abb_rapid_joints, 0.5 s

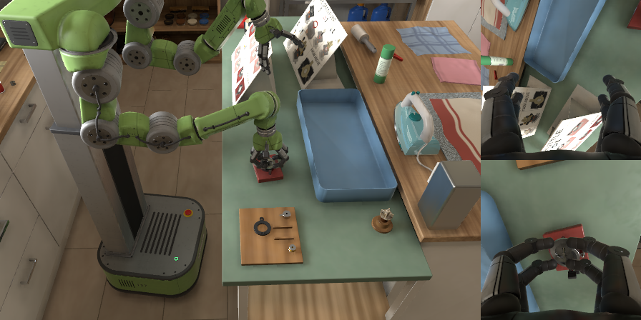R joints -16 -12 72 49 133 128 -34, 529 -79 73, 13 1 -99, -99 -6 -13, 15, tips 19 -16 131, 18 15 131, -18 14 130, -18 -14 130. L joints 6 -16 84 76 116 152 143, 537 243 289, 50 5 -86, -72 -53 -45, 126, tips 18 74 147, 18 -74 147, -18 -74 147, -18 74 147. Torso joints 684. Camera 535 -984 1026, -8 69 -72, 99 12 0
T_ROB_R: MoveAbsJ [-15.5,-11.7,72.5,48.8,133.2,127.5,-33.6], vmax, fine, tool0;
T_ROB_R: g_MoveTo 15.4;
T_ROB_R: Set_thumb [18.8,-16.1,130.7];
T_ROB_R: Set_index [18.4,15.3,130.9];
T_ROB_R: Set_middle [-18.4,14.4,130.3];
T_ROB_R: Set_ring [-18.4,-13.7,130.2];
T_ROB_L: MoveAbsJ [5.6,-15.5,83.9,76.2,116.5,151.8,143.5], vmax, fine, tool0;
T_ROB_L: g_MoveTo 126.1;
T_ROB_L: Set_thumb [18.4,74.0,146.6];
T_ROB_L: Set_index [18.4,-74.1,146.5];
T_ROB_L: Set_middle [-18.4,-74.1,146.5];
T_ROB_L: Set_ring [-18.4,74.1,146.5];
Set_torso [684.3];

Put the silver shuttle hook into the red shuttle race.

T_ROB_R: MoveAbsJ [-19.6,-1.2,71.0,35.3,131.1,132.8,-47.6], vmax, fine, tool0;
T_ROB_R: g_MoveTo 0.2;
T_ROB_R: Set_thumb [18.5,-11.5,128.2];
T_ROB_R: Set_index [18.4,8.8,127.3];
T_ROB_R: Set_middle [-18.4,9.2,127.9];
T_ROB_R: Set_ring [-18.4,-8.1,126.6];
T_ROB_L: MoveAbsJ [5.7,-15.7,84.0,76.2,116.5,151.9,143.4], vmax, fine, tool0;
